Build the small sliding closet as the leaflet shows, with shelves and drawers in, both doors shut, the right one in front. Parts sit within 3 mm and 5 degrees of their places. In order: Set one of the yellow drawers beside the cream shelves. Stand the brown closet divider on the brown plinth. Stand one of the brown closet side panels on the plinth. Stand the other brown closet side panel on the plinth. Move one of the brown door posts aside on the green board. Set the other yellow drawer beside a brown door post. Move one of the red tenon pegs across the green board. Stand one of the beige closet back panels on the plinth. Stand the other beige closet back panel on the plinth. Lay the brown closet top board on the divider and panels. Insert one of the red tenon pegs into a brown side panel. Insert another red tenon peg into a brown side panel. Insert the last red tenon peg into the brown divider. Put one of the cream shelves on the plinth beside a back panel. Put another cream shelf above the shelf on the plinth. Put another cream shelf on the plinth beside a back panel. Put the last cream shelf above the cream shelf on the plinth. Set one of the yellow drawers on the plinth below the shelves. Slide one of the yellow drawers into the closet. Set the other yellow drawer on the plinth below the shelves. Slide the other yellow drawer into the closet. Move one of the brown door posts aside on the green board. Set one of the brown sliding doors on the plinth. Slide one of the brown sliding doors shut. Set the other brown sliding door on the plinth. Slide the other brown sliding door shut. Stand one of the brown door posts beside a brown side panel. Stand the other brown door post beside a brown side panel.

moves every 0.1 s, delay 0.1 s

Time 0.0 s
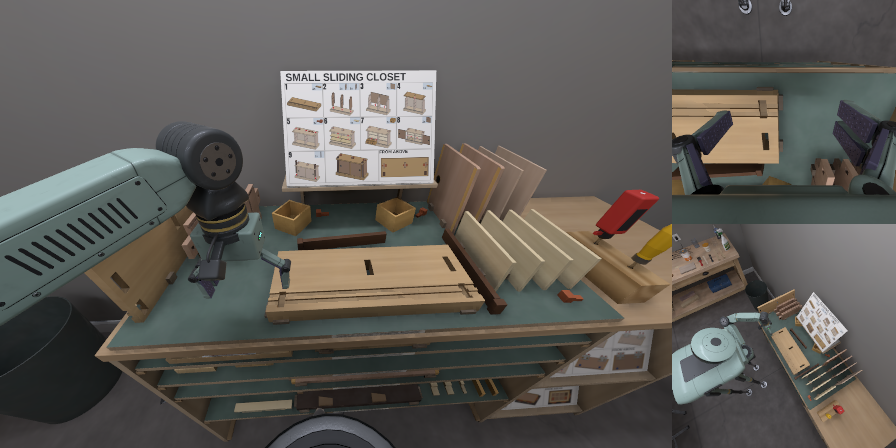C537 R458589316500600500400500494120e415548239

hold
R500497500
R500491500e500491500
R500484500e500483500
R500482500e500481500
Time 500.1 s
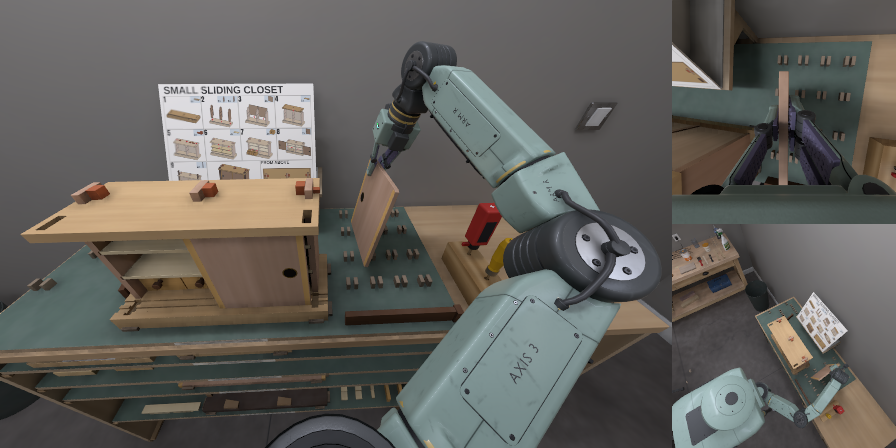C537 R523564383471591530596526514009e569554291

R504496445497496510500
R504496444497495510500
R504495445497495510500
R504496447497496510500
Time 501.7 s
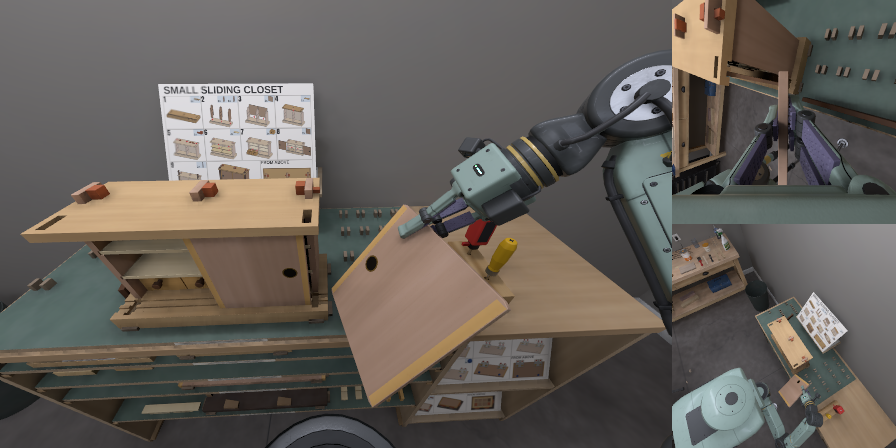C537 R528560321436575517577559525009e587578250

B498504500
B496508500
B495512500
B493516500
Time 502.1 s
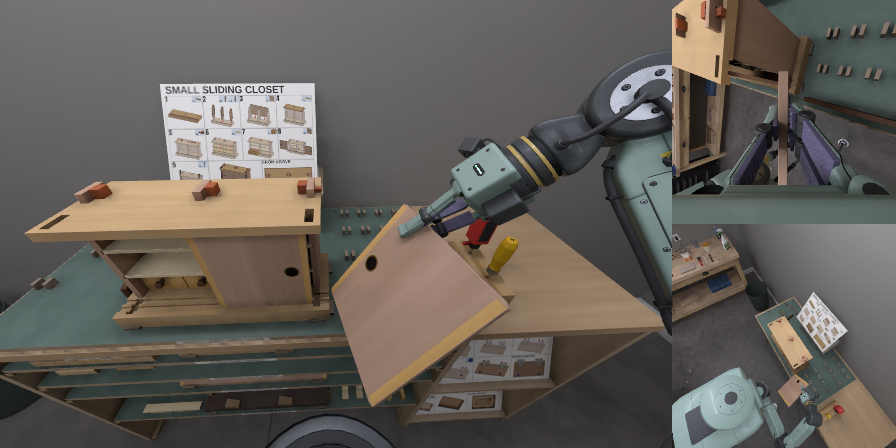C537 R528560321436575517576560525009e586578250

B491521500
B489525500
B488528500
B486531501
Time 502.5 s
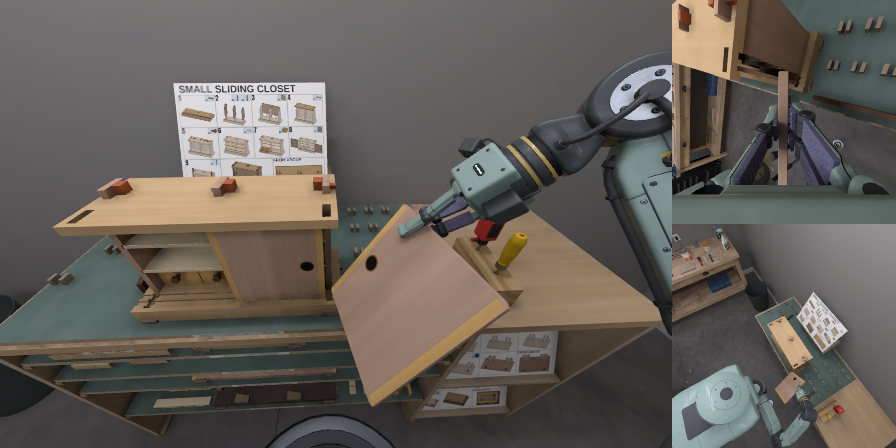C537 R528560321436575517576560525009e586578250

B485534501
B484537500
B483540500
B482541500
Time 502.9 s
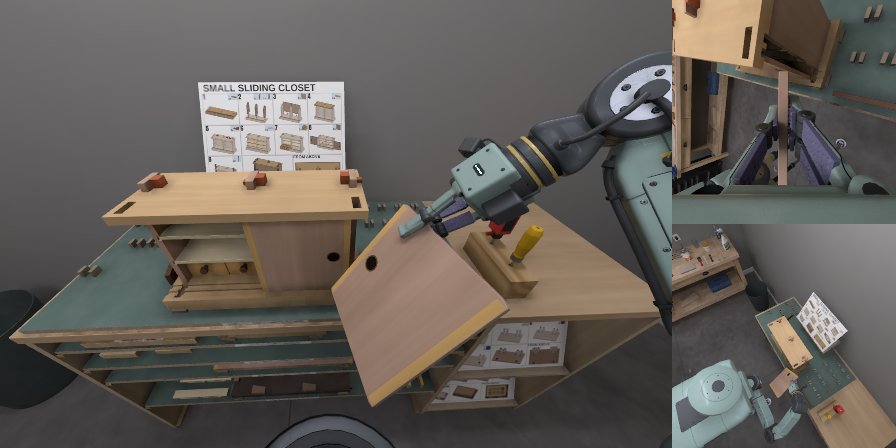C537 R528560321436575517576560525009e584578249

B481542500
B481544500
B480546501
B480545501
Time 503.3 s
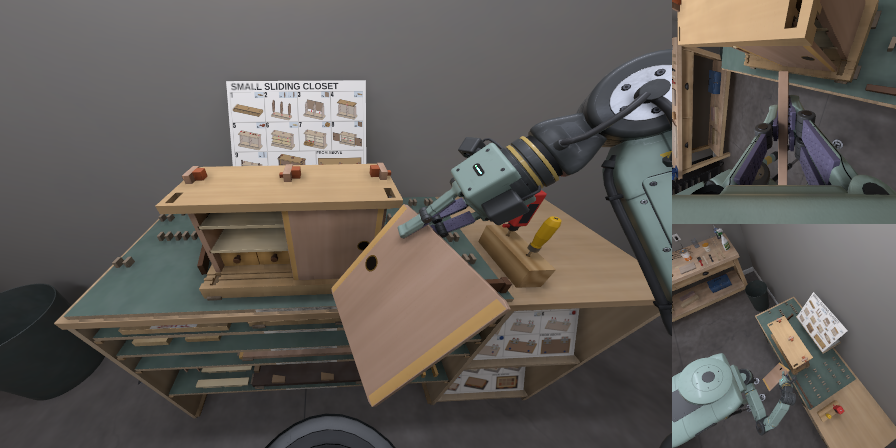C537 R528560321436575517576559525009e587578251

B480546500
B481544500
B481544500
B481542501
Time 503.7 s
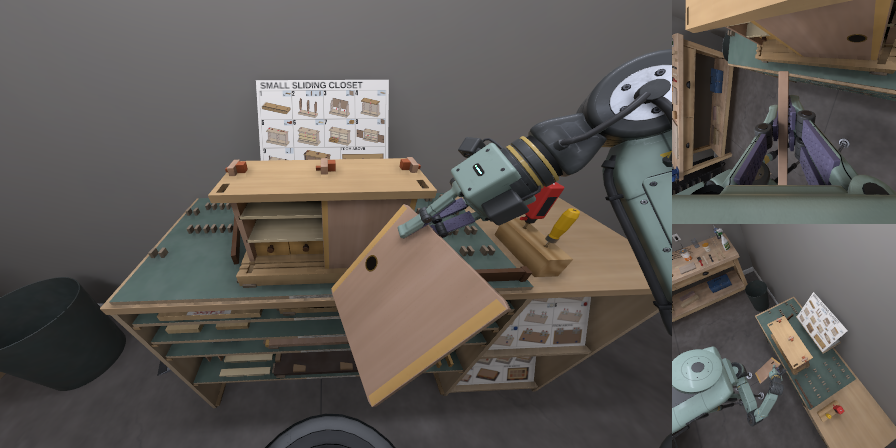C537 R528560321436575517577559525009e585578249

B482542500
B482540500
B484537500
B485533501
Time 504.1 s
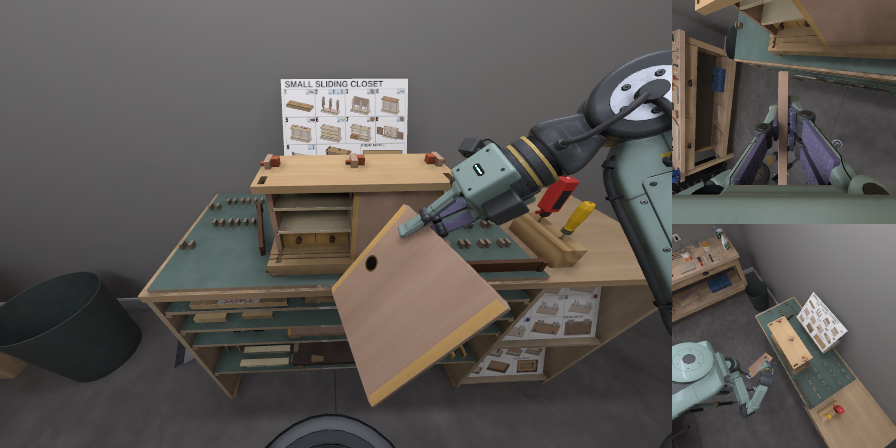C537 R528560321436575517577559525009e587578251

B487530500
B488528500
B489525500
B491521501
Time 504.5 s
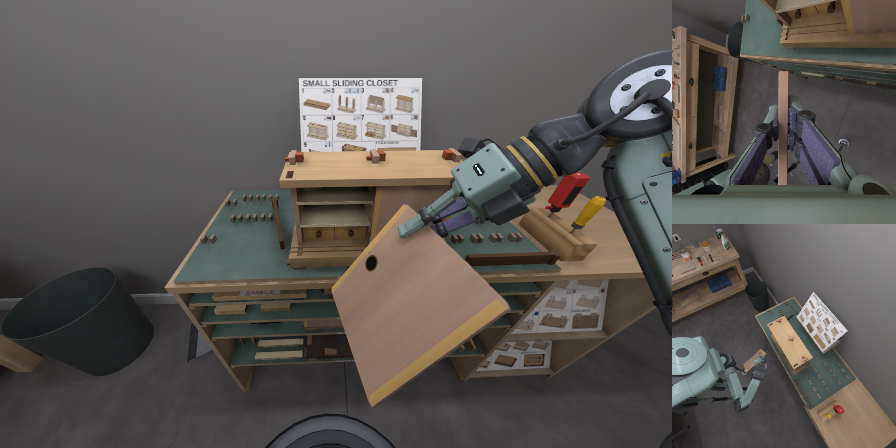C537 R528560321436575517577559525009e586578250

B493516500
B495512500
B496508500
hold
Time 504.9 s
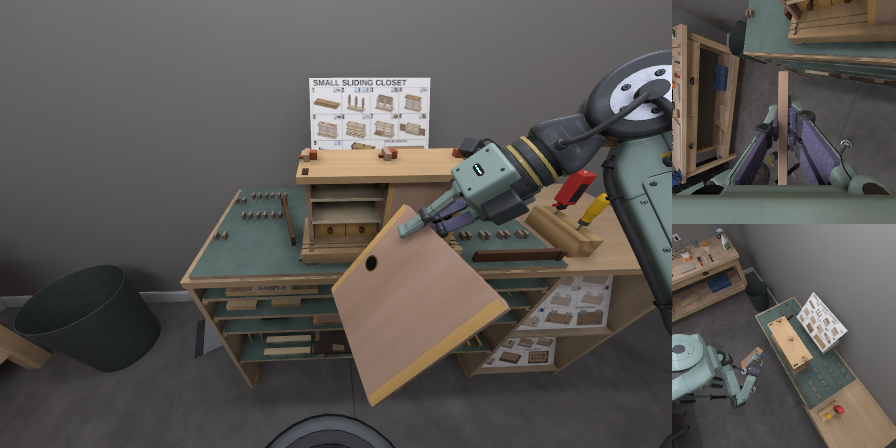C537 R528560321436575517577559525009e587578250

hold
hold
R493500503501498500500
R484499506502495499500
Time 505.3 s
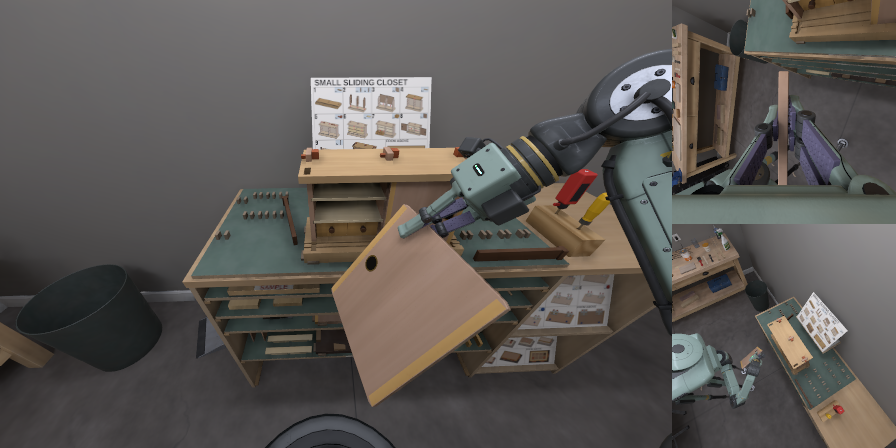C537 R527560321436575517576559526009e586578251

R470500512504490498500
R459500516506487498500
R451500519507484498500
R450499520507484498500
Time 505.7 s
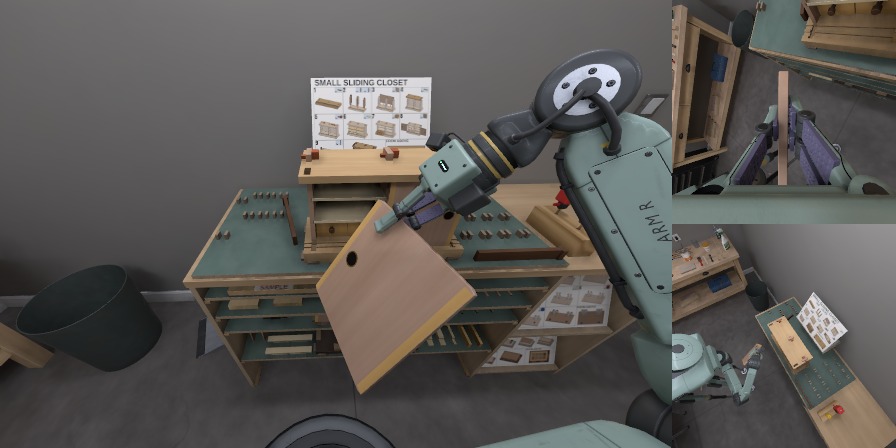C537 R514560326436576513573555541009e585576264

R448500521508483498500
R447500521508483497500
R447500521508483497500
R447499521508483497500
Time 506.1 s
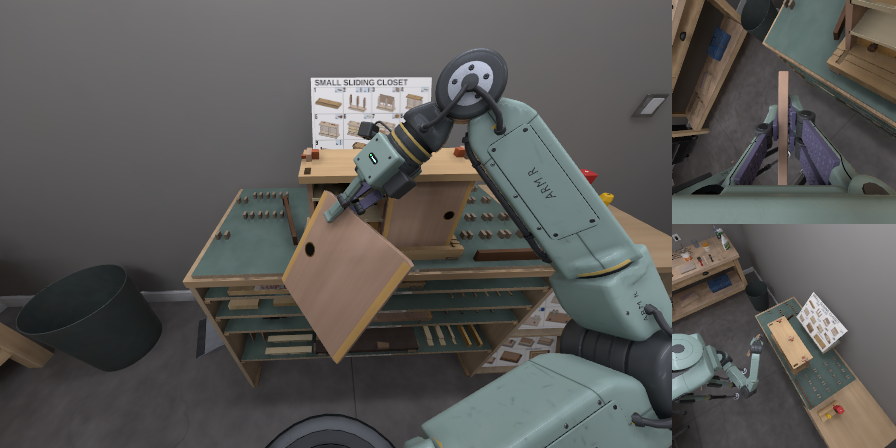C537 R489560336438578505561544566009e577570285

R448499521508484498500
R448499521508484498500
R449498520508484497500
R449497520508484497500
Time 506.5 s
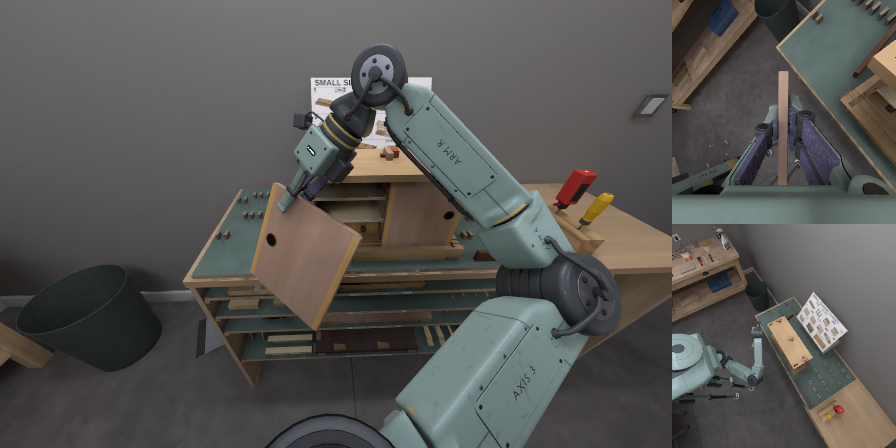C537 R467560344441581499544533584009e563564304

R448497520509484496500
R448497520509484496500
R448496520508484496500
R449496521508484496500
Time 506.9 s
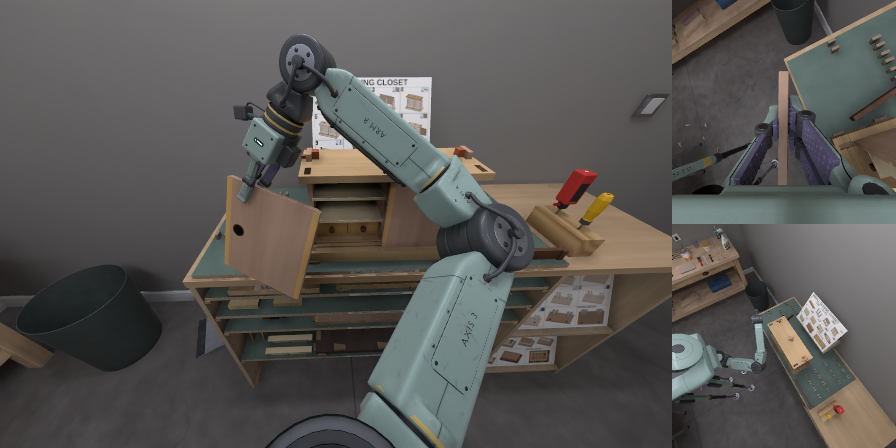C537 R448559352446584496526521594009e543557319

R455500525509485495500
R464505528509486494500
R480513535508488491500
R493519539508489489500
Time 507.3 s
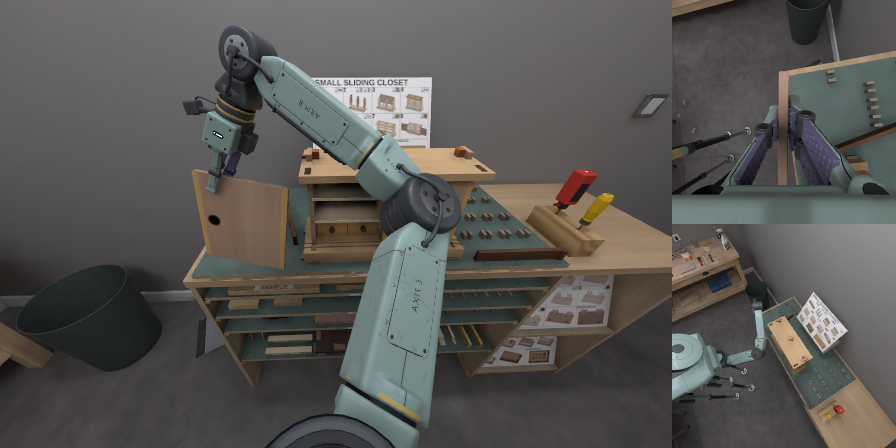C537 R430560362454589495505509599009e523553327

R502518534506493491500
R507511522504496494500
R509504510
R507501503
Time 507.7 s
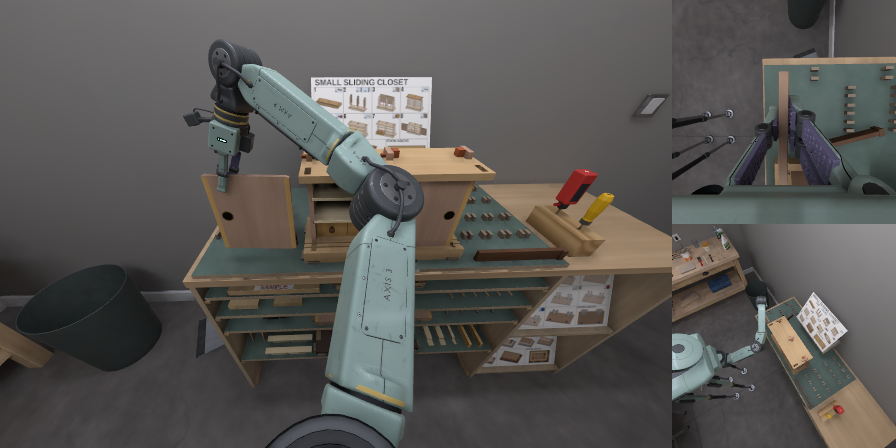C537 R431566374465594497496501600009e517552329

R504500501
R501499500501500499500
R500499500
hold
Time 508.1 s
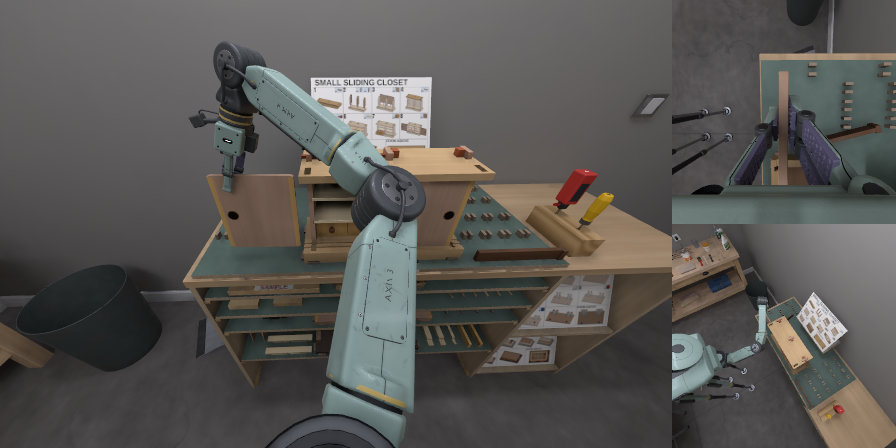C537 R432566374466594499496500600009e517552328

hold
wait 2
R501499500
R503500499
R504500499500500499500
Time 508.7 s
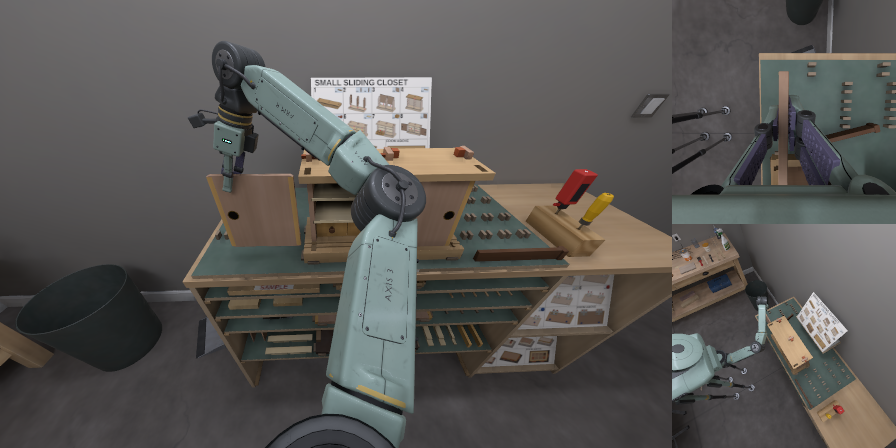C537 R433567374466594499496500600009e518552328

R505499500
R506499500499499499500
R507499500
R507500500
